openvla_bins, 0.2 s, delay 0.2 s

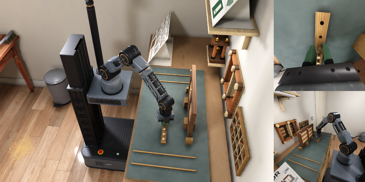R 173 198 1563, 3 70 72, 99 -11 5, 22. Base. Camera 1322, -3 -70 -72

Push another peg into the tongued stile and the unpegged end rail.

128 128 128 128 128 128 17 128 128 128
